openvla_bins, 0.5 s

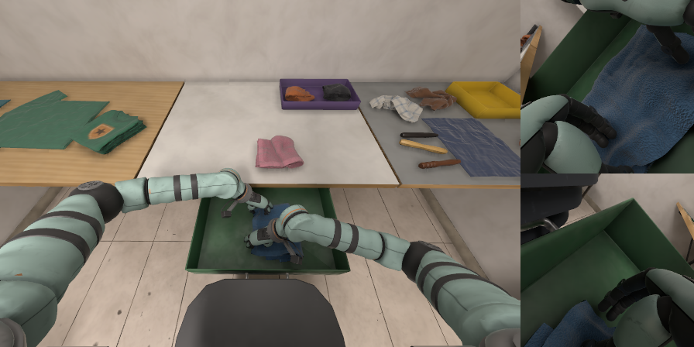R -4 237 574, 0 58 81, -100 -1 1, 33, tips 13 17 104, 18 62 105, 3 62 105. L -3 142 642, 0 58 81, -100 -1 1, 32, tips 13 -17 104, 18 -61 105, 4 -61 105. Base. Head 0 45. Camera 1328, 0 -58 -81

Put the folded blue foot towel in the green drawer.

126 127 127 128 128 128 102 128 128 128 128 128 128 128 128 128 126 128 127 128 128 128 101 128 128 128 128 128 128 128 128 128 128 128 128 128 128
